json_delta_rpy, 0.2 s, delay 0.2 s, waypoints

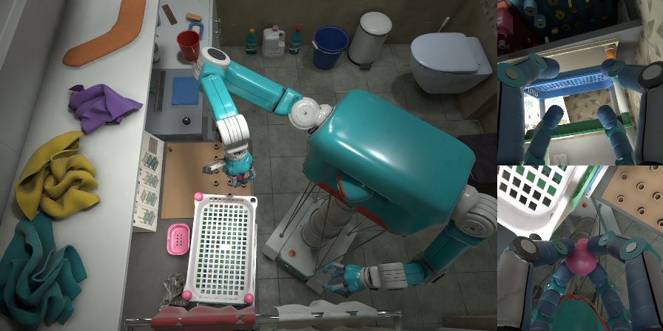R 314 -320 432, 11 17 -98, -94 -31 -16, 20, tips 0 -16 122, 17 0 122, 0 18 123, -16 0 122. L 354 79 200, 37 -53 -76, 46 82 -34, 50, tips 0 32 123, 32 0 123, 0 -32 123, -32 0 123. Base. Camera 601 -96 1316, -35 -24 -91, -59 81 1

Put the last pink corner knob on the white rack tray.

{"right": {"position": {"x": 11.1, "y": 46.4, "z": -4.7}, "rotation": {"roll": 0.4, "pitch": 0.1, "yaw": -7.6}, "grip": 0.04, "thumb": {"thumb_x": 0.0, "thumb_y": 10.7, "thumb_z": -5.3}, "index": {"index_x": -14.9, "index_y": 0.0, "index_z": -7.2}, "middle": {"middle_x": 0.0, "middle_y": -16.0, "middle_z": -8.4}, "ring": {"ring_x": 15.6, "ring_y": 0.0, "ring_z": -7.9}}, "left": {"position": {"x": 0.1, "y": 0.1, "z": -0.2}, "rotation": {"roll": 0.7, "pitch": 0.4, "yaw": -0.1}, "thumb": {"thumb_x": 0.0, "thumb_y": -0.2, "thumb_z": -0.1}, "index": {"index_x": 0.2, "index_y": 0.0, "index_z": 0.0}, "middle": {"middle_x": 0.0, "middle_y": -0.8, "middle_z": -0.1}, "ring": {"ring_x": 0.5, "ring_y": 0.0, "ring_z": 0.0}}, "base": {"forward": 1.1, "left": -0.2, "turn_left": 0.0}}
